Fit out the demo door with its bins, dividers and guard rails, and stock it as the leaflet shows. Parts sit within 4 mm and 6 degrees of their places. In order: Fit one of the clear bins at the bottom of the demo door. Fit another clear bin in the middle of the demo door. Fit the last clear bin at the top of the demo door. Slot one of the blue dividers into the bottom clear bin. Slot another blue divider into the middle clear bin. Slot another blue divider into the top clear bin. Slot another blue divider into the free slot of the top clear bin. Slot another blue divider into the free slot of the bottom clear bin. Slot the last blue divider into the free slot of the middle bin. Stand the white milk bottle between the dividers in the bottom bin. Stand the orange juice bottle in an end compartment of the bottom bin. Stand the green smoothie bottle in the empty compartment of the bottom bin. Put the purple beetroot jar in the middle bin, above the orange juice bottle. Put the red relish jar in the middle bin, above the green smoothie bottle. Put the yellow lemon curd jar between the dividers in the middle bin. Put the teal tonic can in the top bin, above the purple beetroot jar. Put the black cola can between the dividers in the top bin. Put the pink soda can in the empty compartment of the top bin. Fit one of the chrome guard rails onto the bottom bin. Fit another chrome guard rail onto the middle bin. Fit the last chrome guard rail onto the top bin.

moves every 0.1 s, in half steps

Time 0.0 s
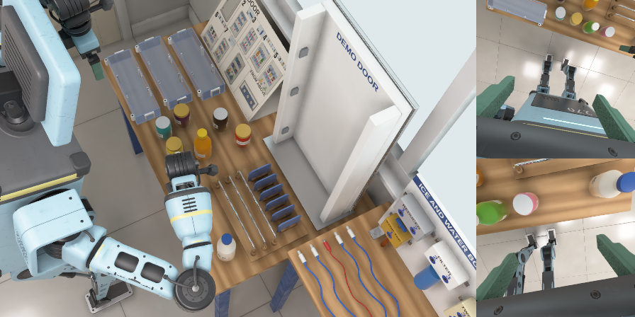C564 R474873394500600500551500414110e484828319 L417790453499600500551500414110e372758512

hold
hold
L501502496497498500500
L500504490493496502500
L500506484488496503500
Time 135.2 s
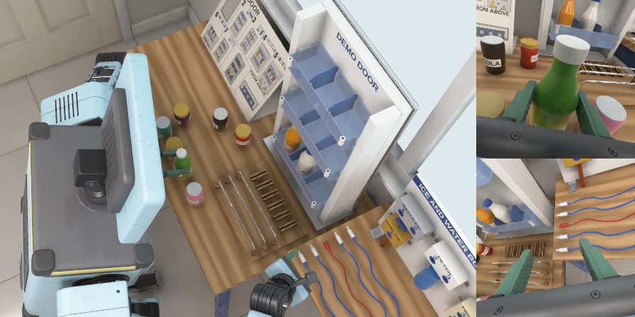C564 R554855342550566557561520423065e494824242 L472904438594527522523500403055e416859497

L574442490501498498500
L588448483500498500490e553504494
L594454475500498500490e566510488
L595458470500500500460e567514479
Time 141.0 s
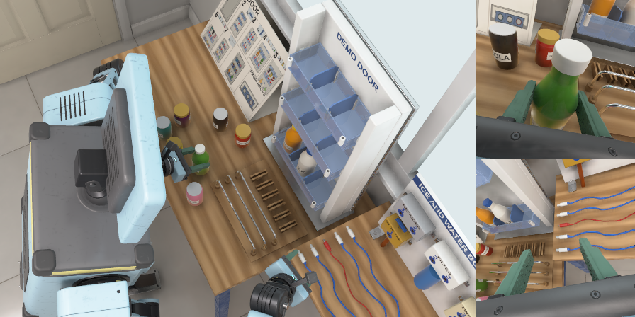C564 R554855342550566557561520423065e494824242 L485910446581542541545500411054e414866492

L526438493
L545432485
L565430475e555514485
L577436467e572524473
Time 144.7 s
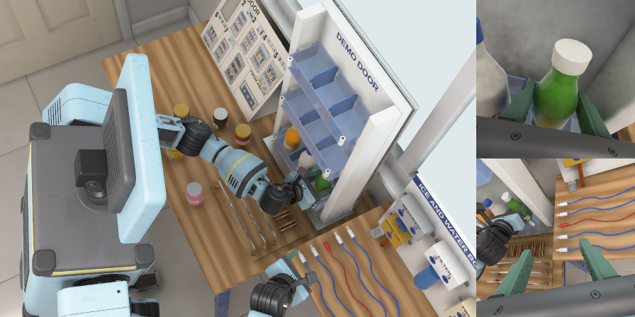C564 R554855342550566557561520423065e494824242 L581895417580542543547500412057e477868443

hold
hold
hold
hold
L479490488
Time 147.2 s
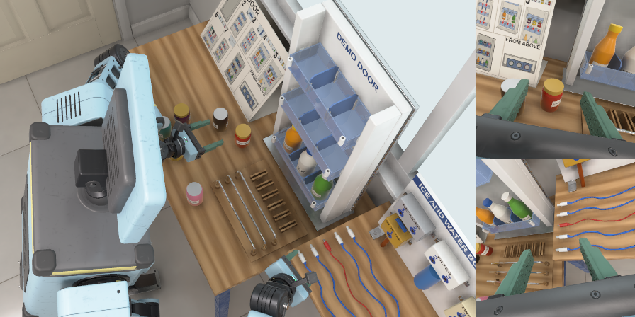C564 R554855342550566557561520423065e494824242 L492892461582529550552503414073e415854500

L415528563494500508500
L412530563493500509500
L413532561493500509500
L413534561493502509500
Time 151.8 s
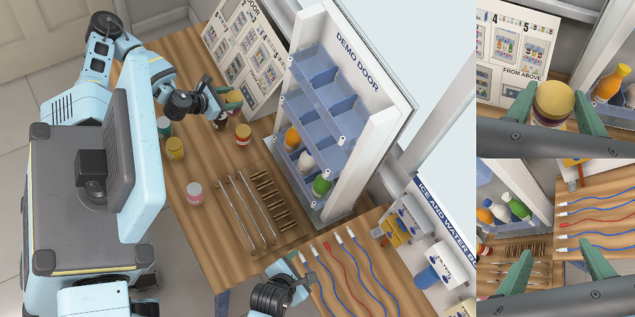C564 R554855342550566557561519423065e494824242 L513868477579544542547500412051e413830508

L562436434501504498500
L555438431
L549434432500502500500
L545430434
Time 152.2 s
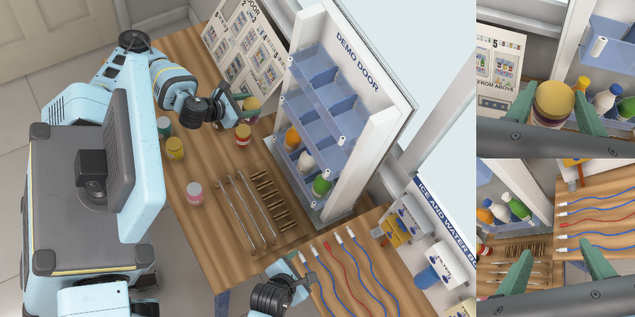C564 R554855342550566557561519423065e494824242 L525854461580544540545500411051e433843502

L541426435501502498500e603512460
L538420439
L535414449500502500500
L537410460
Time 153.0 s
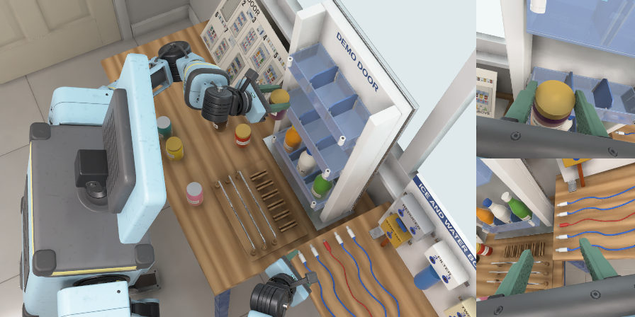C564 R554855342550566557561520423065e494824242 L541820448581544538543500410051e467835487

L515480510
hold
hold
hold
L518500509
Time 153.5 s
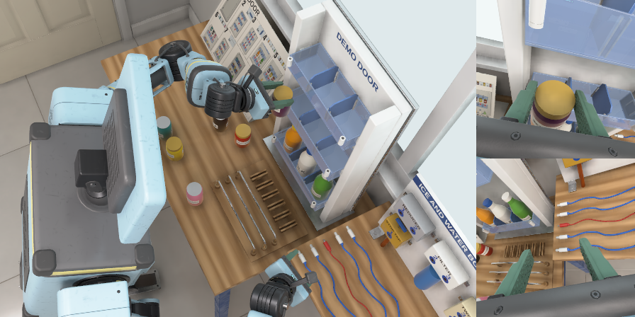C564 R554855342550566557561520423065e494824242 L542819449581544538543500410051e467834487

L538500520
L547502524
L550502524
L550506524
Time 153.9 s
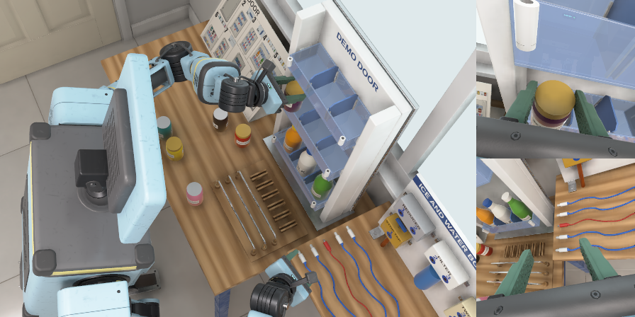C564 R554855342550566557561520423065e494824242 L552819454581544538543500410051e468834486

L545510523
L532520518e497502500
L518530509
L506542505501498498500
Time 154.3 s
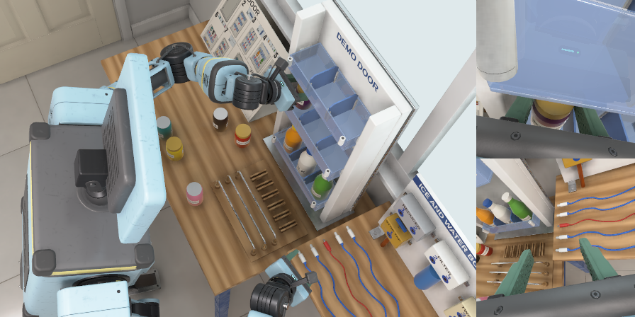C564 R554855342550566557561519423065e494824242 L560824458581544538543500410051e468835486

L502552501502496501500
L500548500500494500500
L500538500500494500500
L500522500
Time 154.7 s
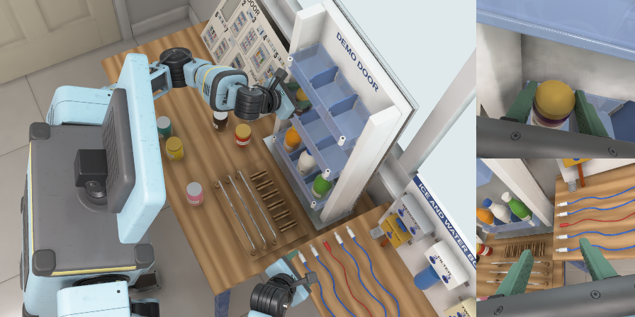C564 R554855342550566557561520423065e494824242 L560834458580544542546500411051e466841485

L500508500500500500510
L499502502500500500508
hold
L500502500
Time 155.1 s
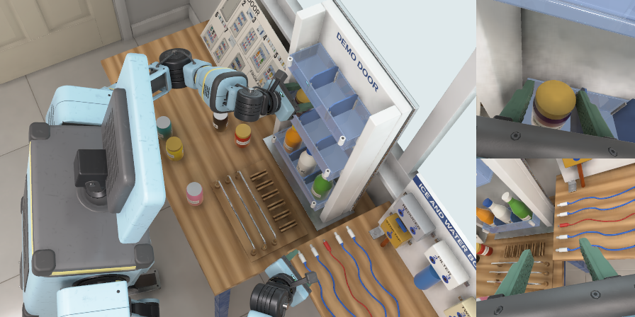C564 R554855342550566557561520423065e494824242 L560835458580544542546500411059e466841485

hold
hold
hold
L479490488
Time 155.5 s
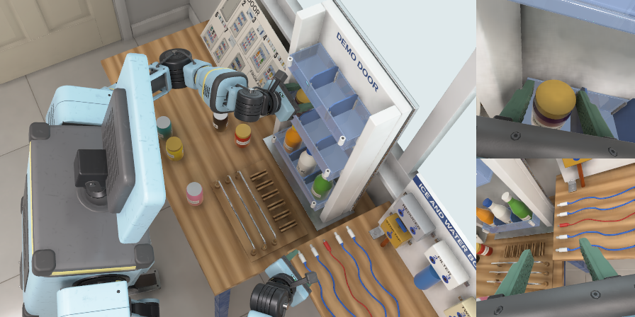C564 R554855342550566557561520423065e494824242 L560835458579544542546501411059e466842485

L459478478
L447472473e499486507
L443474472e499486507
L442488477500498500500e496498505
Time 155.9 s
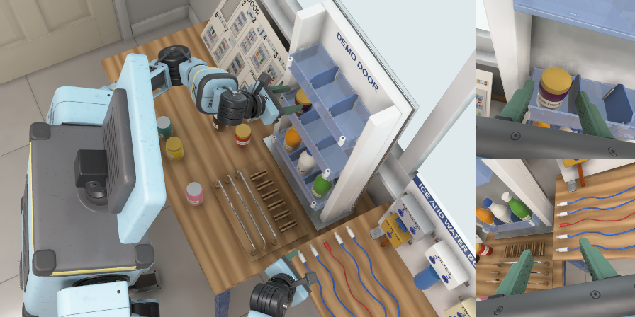C564 R554855342550566557561520423065e494824242 L549830453580544542546501411059e466840486

L442506482498496499515e487508507
L439536493500496497500
L436558500498494496500
L438578507498492499500
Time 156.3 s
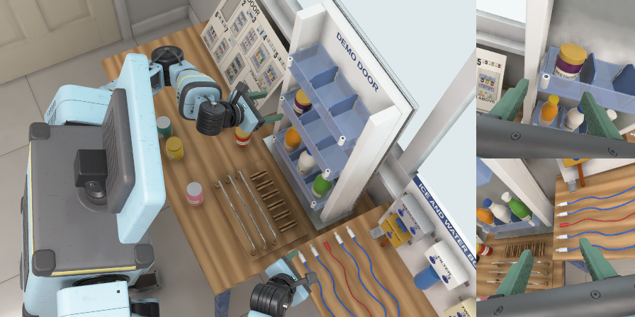C564 R554855342550566557561520423065e494824242 L534839451579542545550498413074e459844489

L443588511500492497500
L449596516500488497500e442534518
L454596520501486498500e450530511
L458600521501484498500e453534504
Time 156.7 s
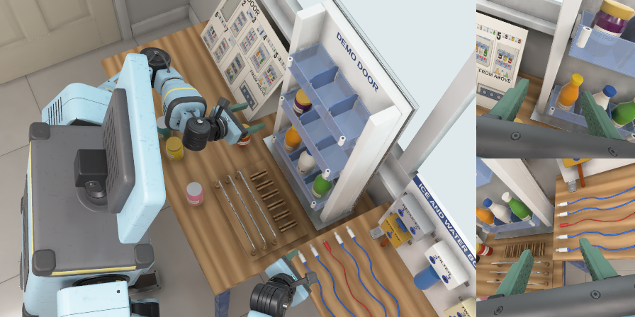C564 R554855342550566557561520423065e494824242 L522860455575541552558498418074e447852493

L462602519501482498500e460538496
L465602521503480500500e467538490
L470604522504478501500e474540487
L471604523504478501500e479540481
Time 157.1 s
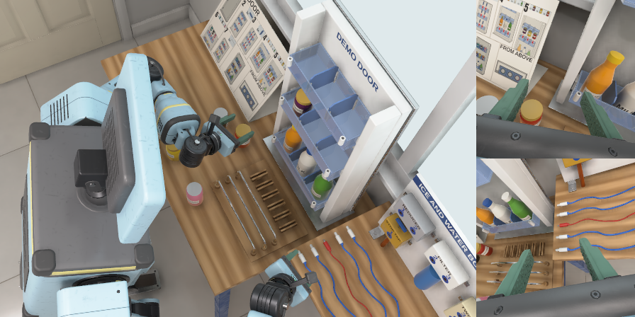C564 R554855341550566557561520423065e494824242 L515883459566539564570499428074e439861491

L475600521502478501500e483538479
L481588518502482501500e488532480
L486566514502488501500
L494534508502494501500
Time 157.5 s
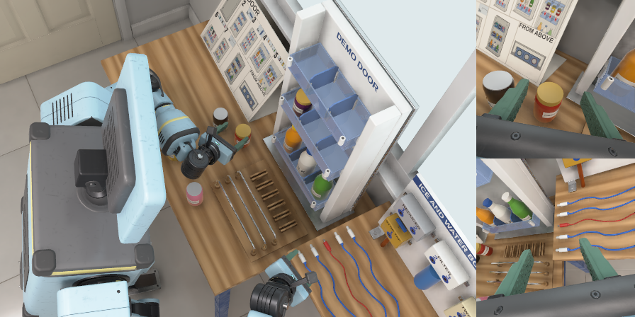C564 R554855342550566557561520423065e494824242 L511899463558538572577500437074e436868487

L498510503
hold
hold
L510516513
L520532526
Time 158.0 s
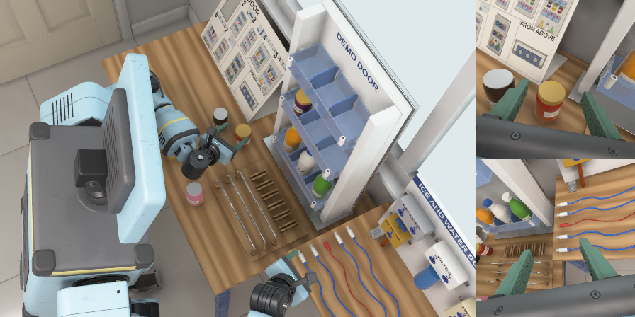C564 R554855341550566557561520423065e494824242 L511900463558538572578501437074e436868487

L525540530
L525542530
L523540529
L520534526498500499500
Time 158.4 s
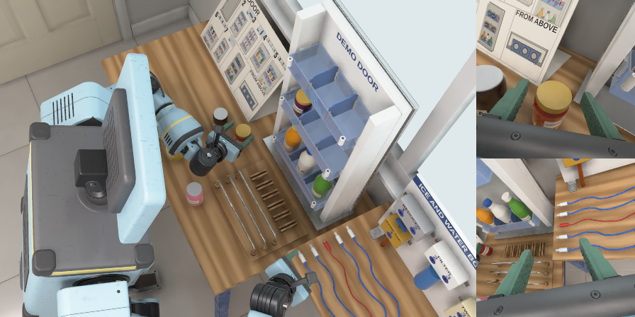C564 R554855342550566557561520423065e494824242 L516910470558538573578501438074e435869486

L513520516
L503506505
L500500500
L500500500500500500460e506494502
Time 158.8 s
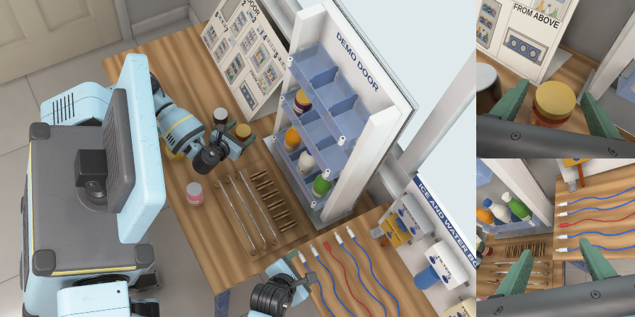C564 R554855342550566557561520423065e494824242 L519913473558538572578500438074e435869486

L500500500500500500460
L500500500500500500460
L500500500500500500460
L500500500500500500490
L500500500500500500490
L500500500500500500490
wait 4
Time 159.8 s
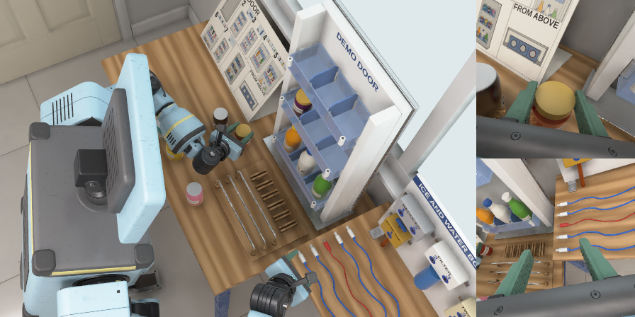C564 R554855342550566557561520423065e494824242 L519913473558538572578500438050e436868486

L501480498
L502456494500504500500
L508430483500510500500
L515414468500516500500
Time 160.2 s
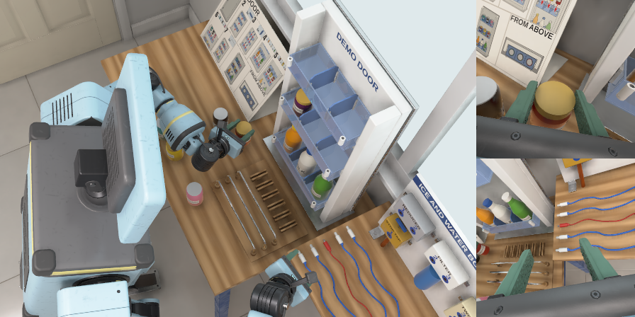C564 R554855342550566557561520423065e494824242 L519905471560538570576500435050e436866489

L523408452501518498500e523476510
L524414440501520498500e534482502
L529418431500520500500e540490491
L530420430500518500500e546494483
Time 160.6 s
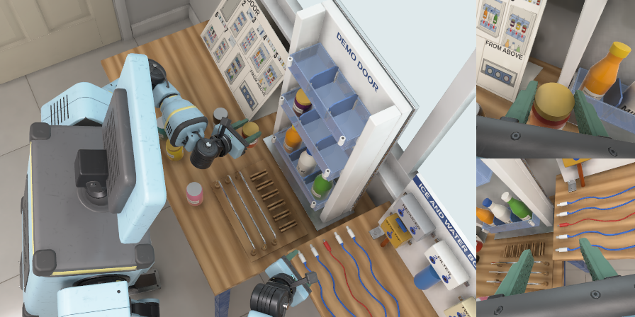C564 R554855342550566557561520423065e494824242 L525885459570538560565500424050e442862489

L534422428500518500500e553492478
L533428426500520500500e557492473
L534426425501520498500e560490469
L534428425501518498500e561488464
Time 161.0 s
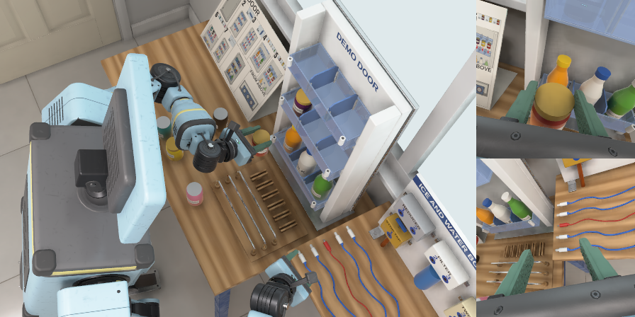C564 R554855342550566557561520423065e494824242 L531871444577538551555500416050e455860483

L537426425500518500500e562484460
L540428424500518500500e565480457
L538428426500518500500e563476456
L539426429500518500500e560472456
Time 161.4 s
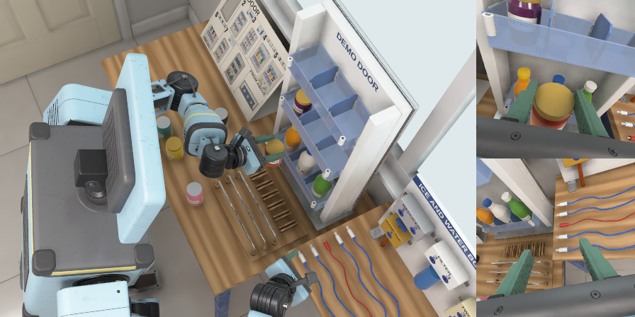C564 R554855342550566557561520423065e494824242 L541852425584538538541501409050e469856473

L542424431500518500500e558464456
L543424432498518499500e553460455
L547422438498518499500e548456459
L549422447500518500500
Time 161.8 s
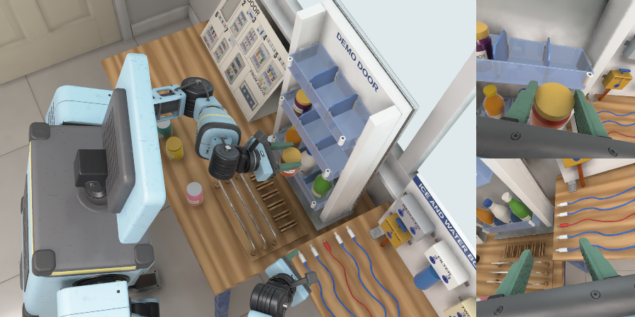C564 R554855342550566557561520423065e494824242 L550836411589538526529500404050e481847463

L549424464501516498500
L546432483501512498500
L543450501
L536464513498502499500
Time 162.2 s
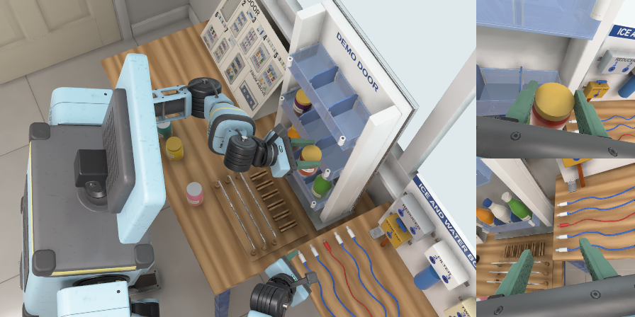C564 R554855342550566557561520423065e494824242 L561821406591538519520501402050e487838458

L520482511
hold
hold
hold
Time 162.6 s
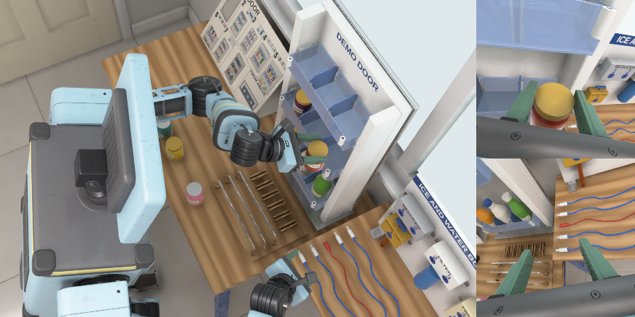C564 R554855342550566557561520423065e494824242 L564819407591538518520500402050e487837459

hold
L520500511
L541500522e499490507
L552500528e499488507
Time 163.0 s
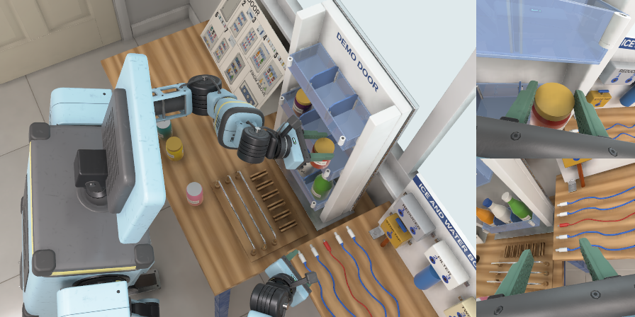C564 R554855341550566557561520423065e494824242 L570819410591538518520500402050e487836459

L556502529e500492503
L550508527e502496501
L543514524
L529528515
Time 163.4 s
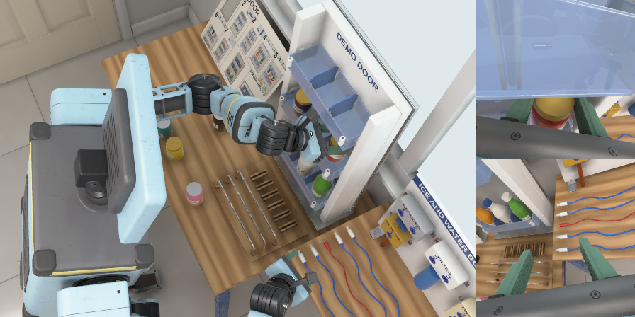C564 R554855342550566557561520423065e494824242 L580822416591538518520500402050e487835460

L515538507501502498500
L504534501500506500500
L500520500500514500500
L500514497500524500500
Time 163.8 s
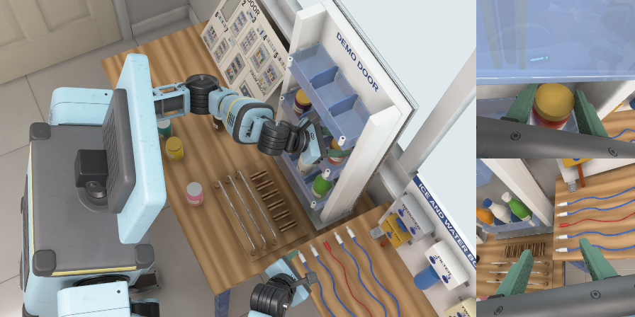C564 R554855341550566557561520423065e494824242 L581828416592538513514500401050e485839462

L500514497500532500500
L500512497500536500500
L500514497500538500500e472498542
L499514494500536500500
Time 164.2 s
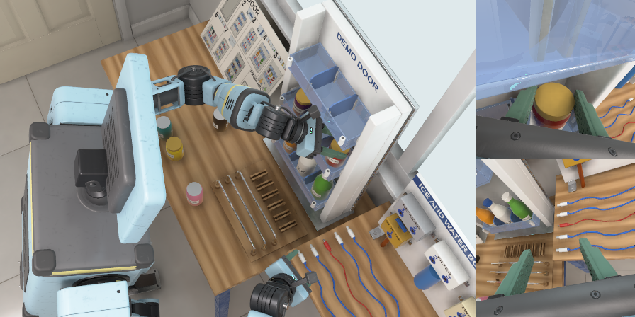C564 R554855342550566557561520423065e494824242 L581832415591538486484500401050e479841470

L498512496500532500500
L498516499500524500500
L498514499500514500500
L498510499500506500500
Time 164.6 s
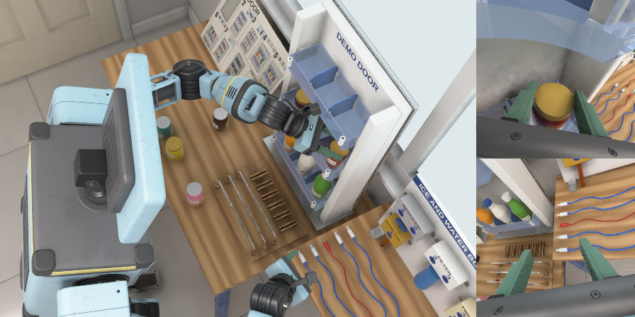C564 R554855342550566557561520423065e494824242 L581834415588538471469500405050e476841475

L500506500500502500510
L500506500500500500509
hold
hold
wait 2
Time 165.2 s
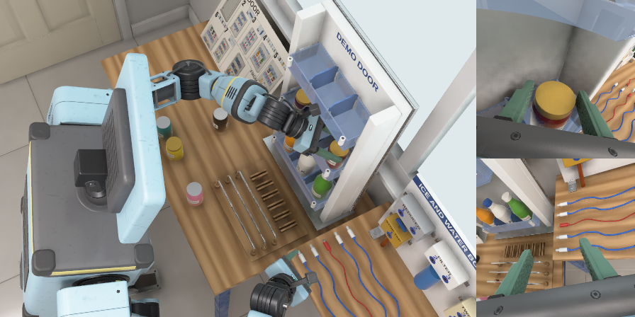C564 R554855342550566557561520423065e494824242 L581835415588537471469500405059e476841475

L478492508
L455482515
L441478520500498500500
L435478520500496500500
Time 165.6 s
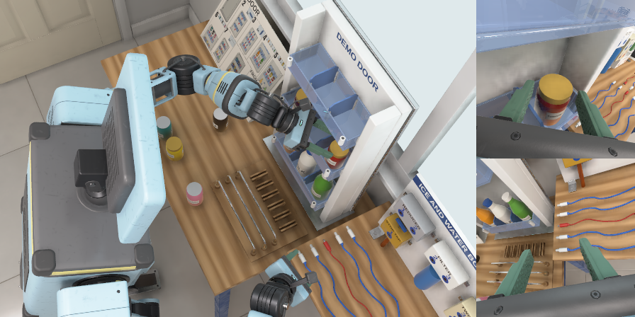C564 R554855342550566557561520423065e494824242 L575833417588537471469500405059e471841480

L433490521502490497500
L429510518505482497514e465512528
L424534519507474495500e463524521
L420552518509472492500
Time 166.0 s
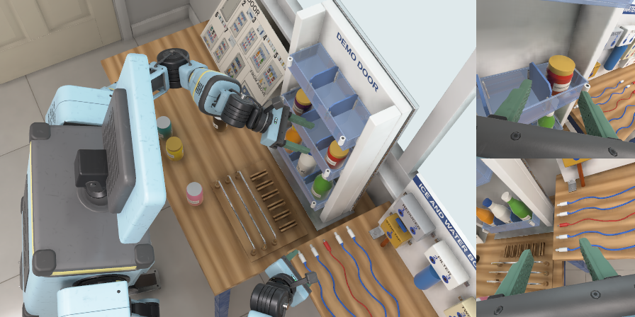C564 R554855342550566557561520423065e494824242 L557834422592536485482504402073e463844487

L419564515511472493500
L423572513511472493500
L426576513509474492500
L426578513508474493500e458552495
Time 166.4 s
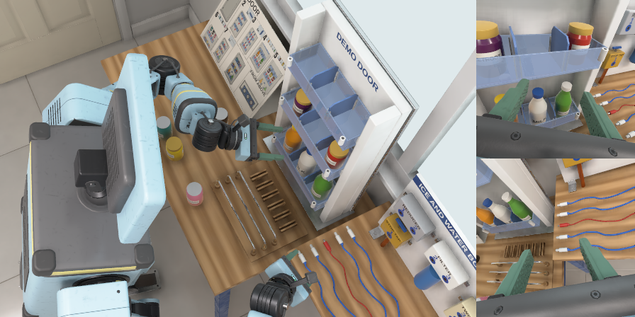C564 R554855341550566557561520423065e494824242 L539849425595530506503511401073e453856487

L426578513507476495500e458548492
L426578513507478495500e455550490
L426578513504478495500e450548489
L425578514502478497500e446542488
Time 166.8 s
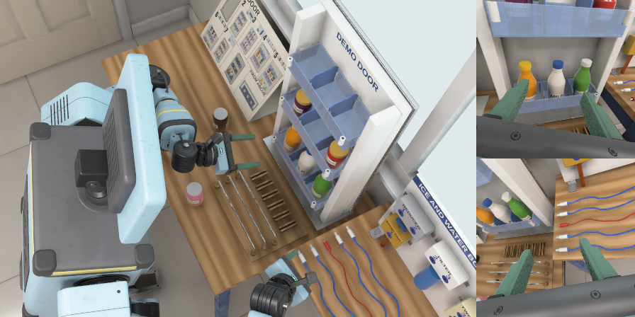C564 R554855342550566557561520423065e494824242 L523865428594526524521515403073e443866486

L424576516502480497500e442536492
L422574518502482497500e440530496
L420572521498484499500e439522500
L419568522496484499500e436512503
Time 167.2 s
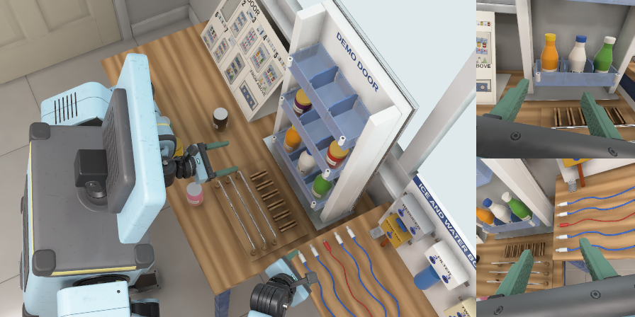C564 R554855342550566557561520423065e494824242 L505882433590524537534515407073e429872485

L416564525496486499500e435504508
L414558529493488499500e436494513
L410554530492490501500e437486519
L407548534489490501500e439476523
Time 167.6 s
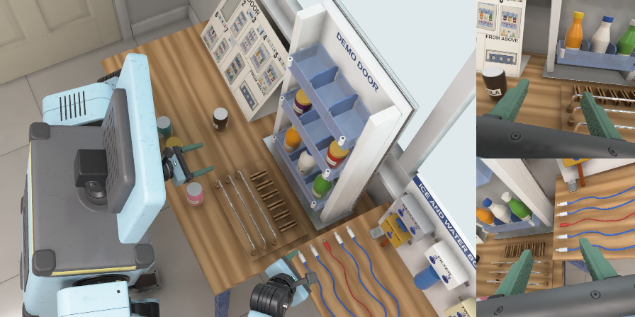C564 R554855342550566557561520423065e494824242 L485895439586526544543510410073e415871488

L407542536488492503500
L406536538488492503500
L403532538489492501500
L406528538492492501500
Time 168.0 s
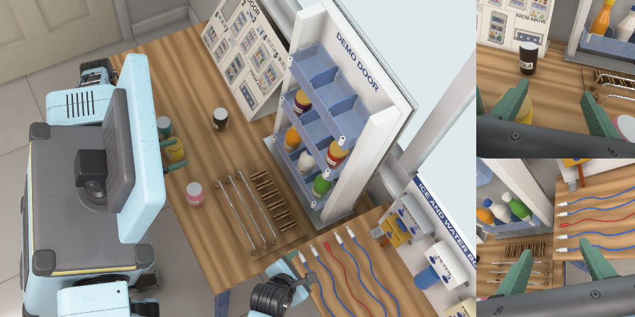C564 R554855342550566557561520423065e494824242 L467902446583531546548503412073e402863494

L420524534494492501500
L439518526497492500500
L467510512e495494503
L490502503
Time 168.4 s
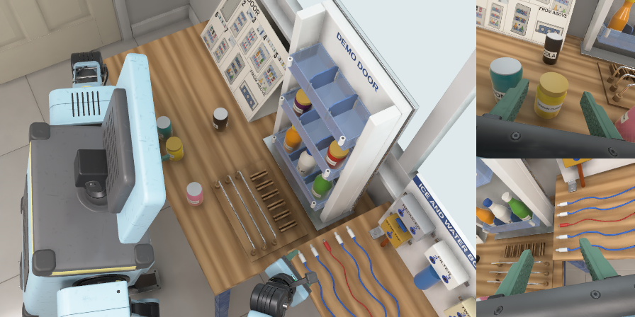C564 R554855342550566557561520423065e494824242 L450906453581532549552500415073e397858496

L500500500
hold
L503502502
L514508508
